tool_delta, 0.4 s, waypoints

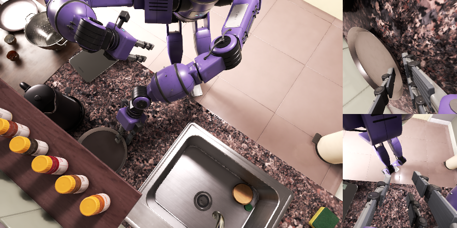R -116 702 471, 41 83 38, 72 -3 -69, 45. L -219 945 182, -43 78 -45, 65 62 44, 23. Camera 1888, 0 96 29, 100 0 0

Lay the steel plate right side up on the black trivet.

R500500500500500500500 L499500463501500499500
